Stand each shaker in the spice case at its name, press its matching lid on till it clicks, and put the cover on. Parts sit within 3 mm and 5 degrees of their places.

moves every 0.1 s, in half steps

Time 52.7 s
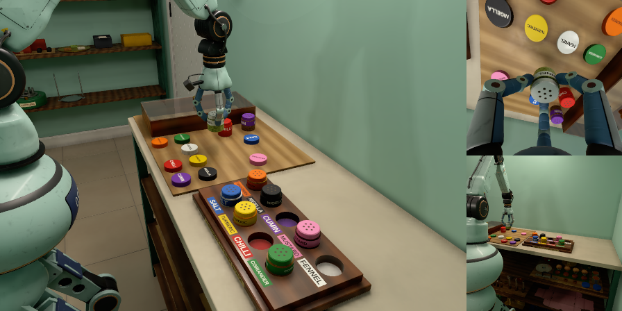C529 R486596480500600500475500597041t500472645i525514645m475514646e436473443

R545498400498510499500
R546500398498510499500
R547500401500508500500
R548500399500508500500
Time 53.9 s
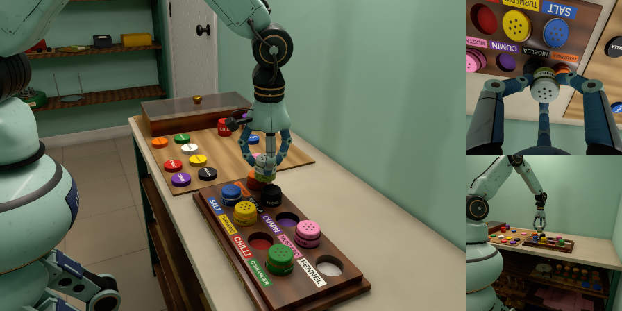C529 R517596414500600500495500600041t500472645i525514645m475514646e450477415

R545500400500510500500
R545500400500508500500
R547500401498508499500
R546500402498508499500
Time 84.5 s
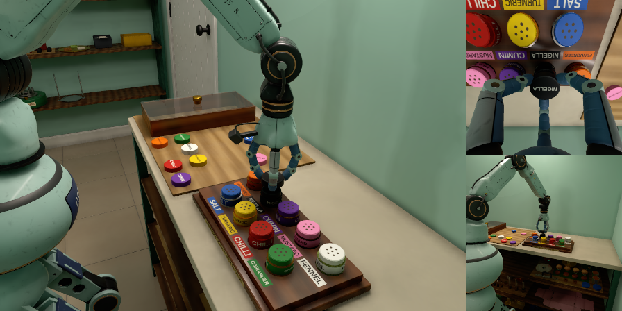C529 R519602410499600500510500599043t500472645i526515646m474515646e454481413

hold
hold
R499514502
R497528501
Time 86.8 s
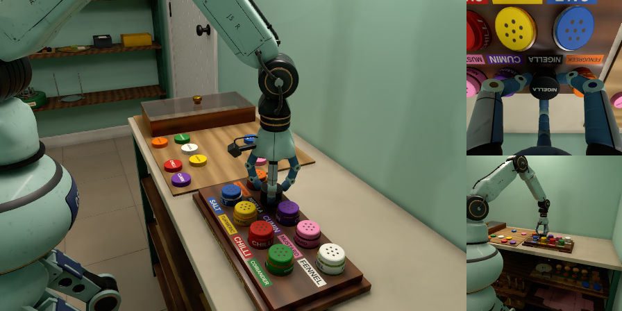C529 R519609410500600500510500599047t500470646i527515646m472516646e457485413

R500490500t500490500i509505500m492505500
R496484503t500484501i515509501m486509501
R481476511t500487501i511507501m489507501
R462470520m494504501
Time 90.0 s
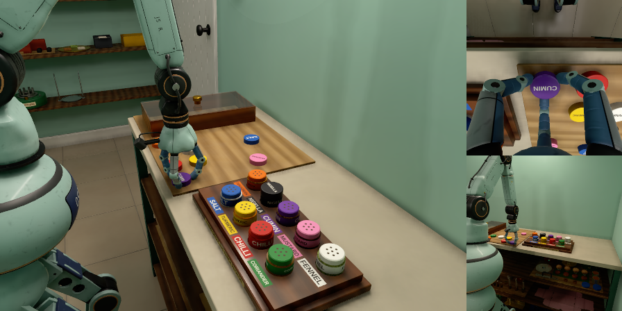C529 R464620439500600500510500599043t500472645i526515646m475515646e442473432

R501482498
R504460495
R518440486
R535430472
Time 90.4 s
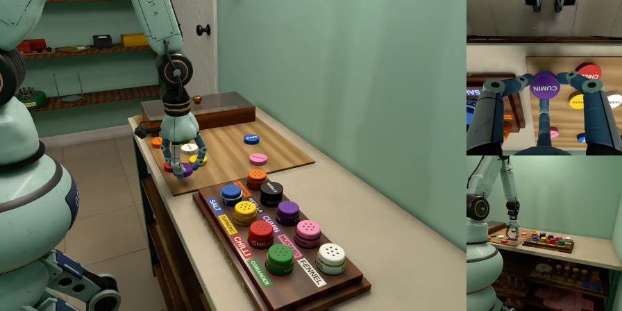C529 R467610437500600500510500599043t500472645i526515646m475515646e436468429

R555438458
R570454449
R579474445
R578486442
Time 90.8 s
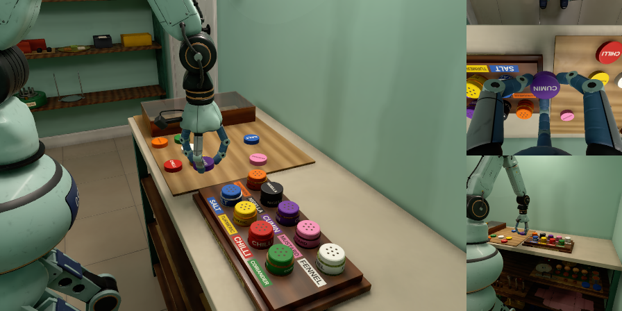C529 R480602427500600501510499599043t500472645i526515646m475515646e434465421

R581492441
R580496443
R581500441
R581502441
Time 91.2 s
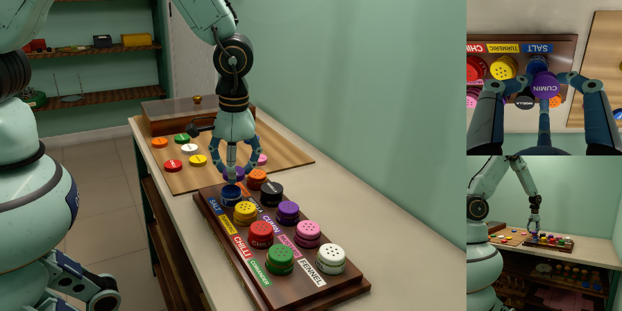C529 R498601415500600501510499599043t500472645i526515646m475515646e443471415

R581500441
R581500441
R578502442498500499500
R576504443
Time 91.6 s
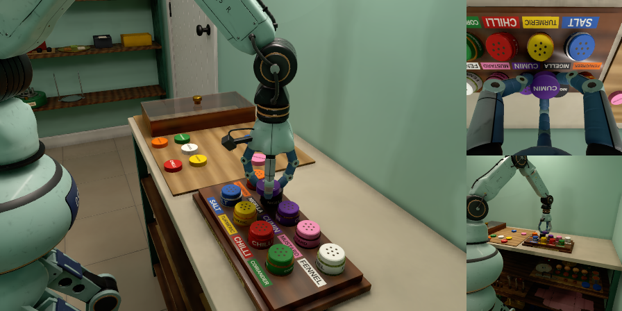C529 R516601401499600500510500599043t500472645i526515646m475515646e452479409

R562504454
R543504470
R523504484
hold
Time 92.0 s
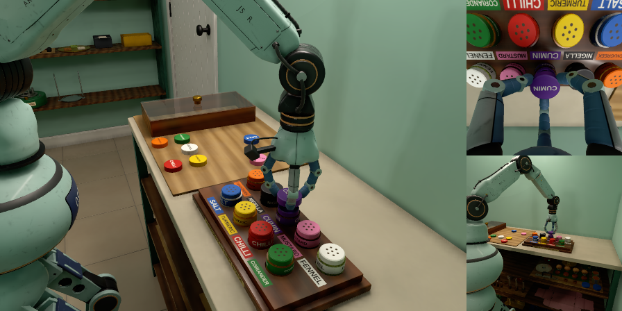C529 R526602394499600500510500599043t500472645i526515646m475515646e458486405

Ri470485484m528484485
hold
hold
R499512502
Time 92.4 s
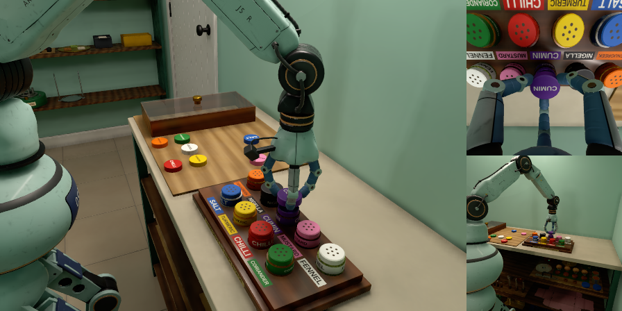C529 R526602394500600500510500599043t500472645i526516646m474515646e458486405

R499524502
R501526503
R502520501
R500510500
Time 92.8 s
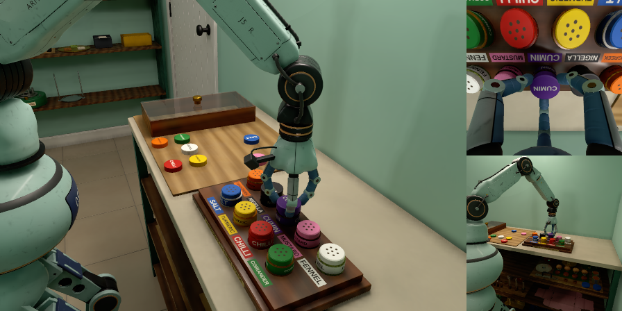C529 R526607394500600500510500599043t500472645i526516646m474515646e460489405

hold
hold
hold
R500508500
R500518500
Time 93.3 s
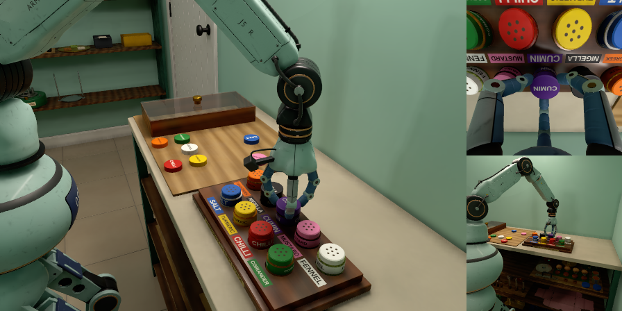C529 R526608394500600500510500599043t500472645i526516646m474515646e460489405

R500524500
R500528500
R500528500i472483485
hold
hold
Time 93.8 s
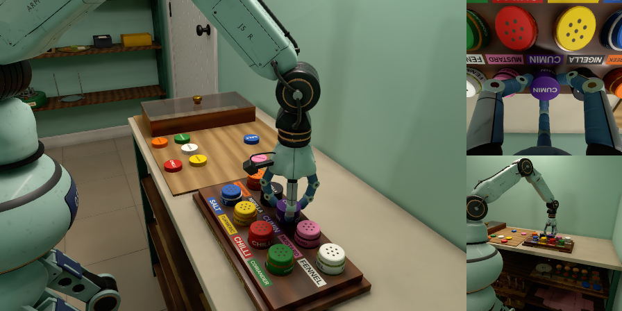C529 R526609394501600500510500599042t500472645i526515645m474515645e461490405

R500508500t500511496i485492494m515491494
R500496500t500501500i499500500m500500501
R500494500t500498500i501501500m499501500
Rt500496500i503502500m497502500
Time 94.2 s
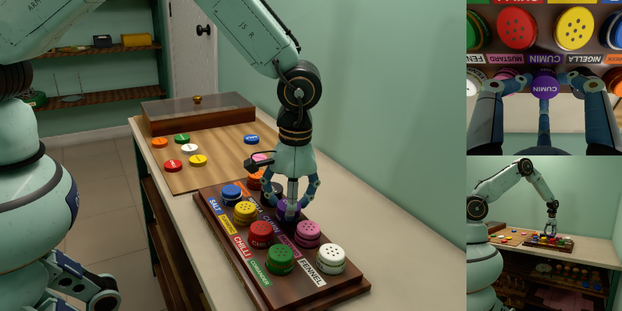C529 R526609394500600500510500599046t500470646i527516645m472516646e461489405

R498490499t500489500i508505500m492505500
R499482502t500483501i515508501m486509500
R498468519t500487501i511506501m489506500
R495456539
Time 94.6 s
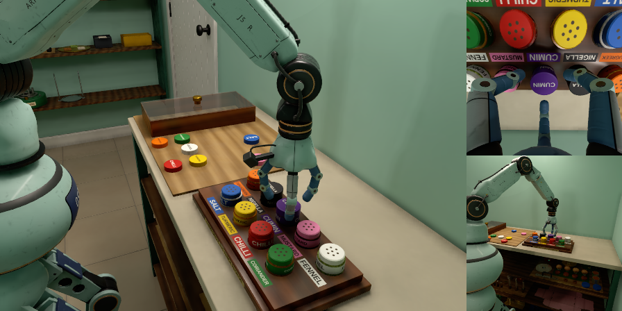C529 R526605396500600500510500599075t500455646i539522646m461523646e459487406

R490462568i501501500m498501500
R486478591
R485490601
R484496603
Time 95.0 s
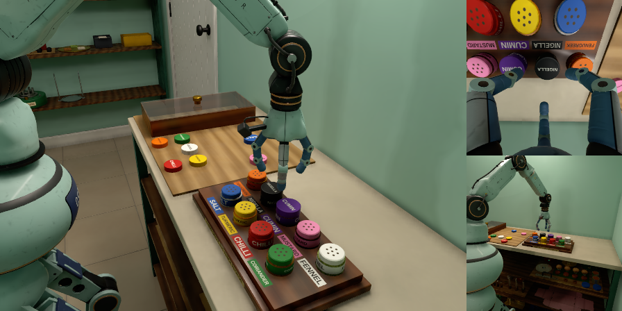C529 R523599411500600500510500599078t500453647i540523646m459523646e455482415

R485498601
R485500601
R484502603
R484502603
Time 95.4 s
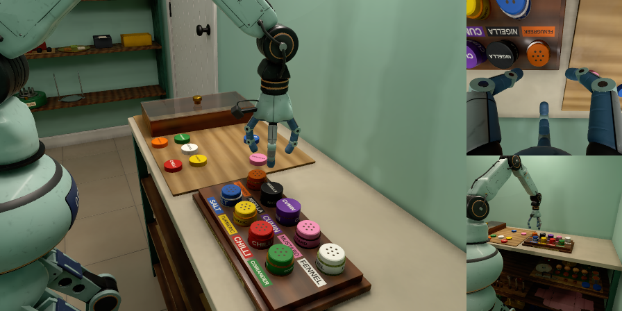C529 R520599433500600499510501599078t500453647i540523646m459523646e453482425

R484506603
R485514601
R489530594
R489546585
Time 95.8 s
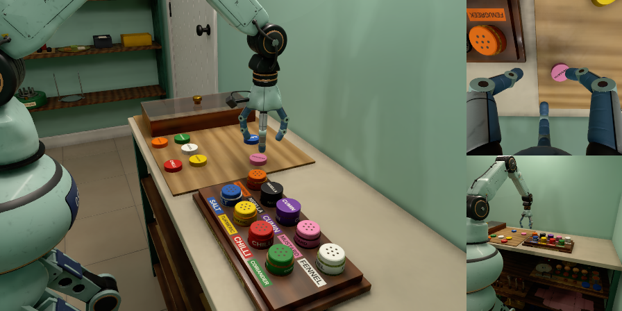C529 R517601456500600499510501599078t500453647i540523646m459523646e453485436

R491550556
R495544524
R499526506503500499500
hold
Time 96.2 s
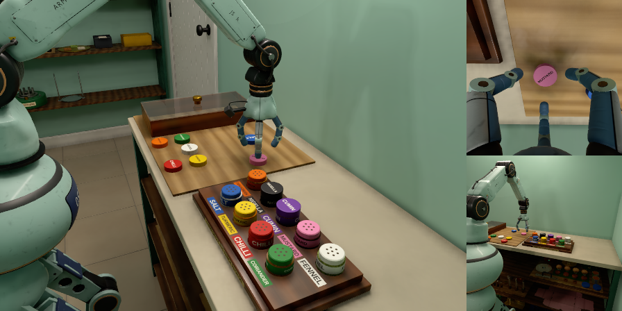C529 R515611466500600500510500599078t500453647i540523646m459523646e455491441

hold
R500500500
R500504500t500506500i495497500m505497500
R500522500t500512500i490494500m510494500
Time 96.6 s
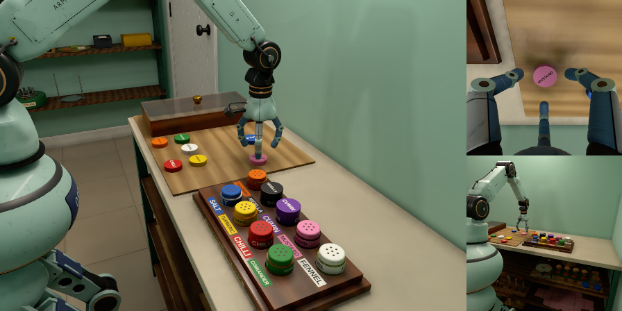C529 R515612466500600500510500599072t500456647i538522646m461522646e455491440

R500538500t500512500i490494500m510494500
R502540501t500512500i490494500m510494500
R500532500t500510500i490494500m510494500
R500518500t500505500i496498500m504498500
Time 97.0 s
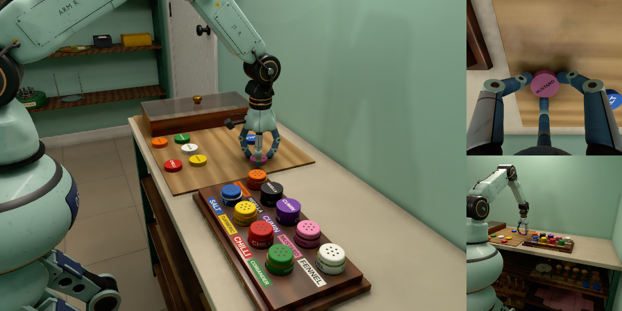C529 R515619466500600500510500599047t500470647i528516647m472516646e458496442

Rt500501500m501500500
Rt500510496i488493495m512494495
Rt500519492i476486488m524487489
Rt500525488i469482482m531483483
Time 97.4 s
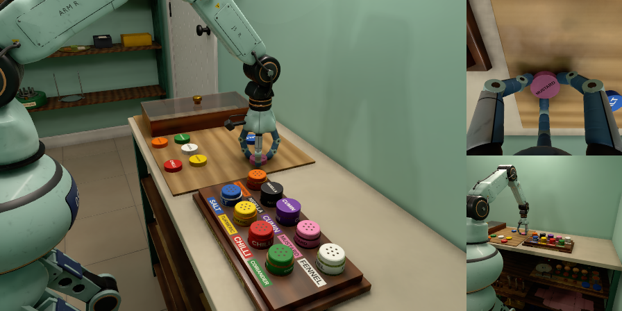C529 R515620466500600500510500599043t500472646i526515646m474515646e458496442

Rt500523489
R500498500t500523490m529484484
R500482500t500522490
R500460496
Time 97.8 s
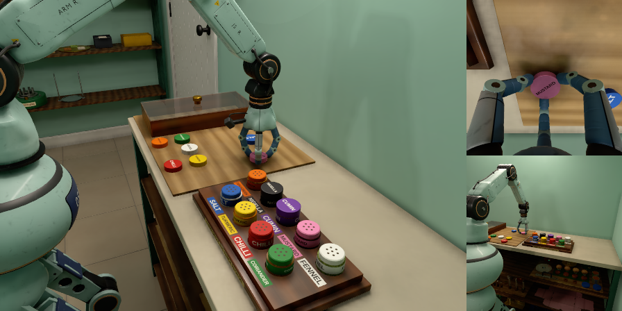C529 R515617466500600500510500599043t500473645i526515646m474515646e458495442

R503438475
R509428453
R515436430
R519456414
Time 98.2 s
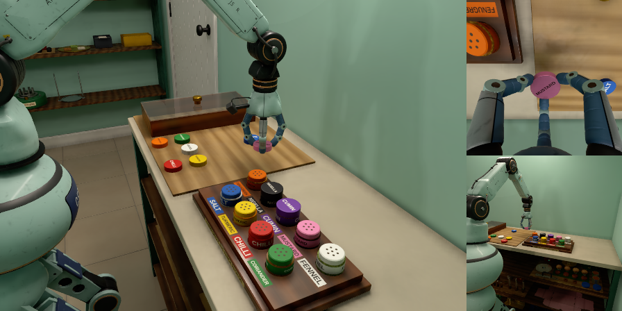C529 R518604454500600501510499599043t500473645i526515646m474515646e454486435

R521472404
R520484401
R519492398
R519498398
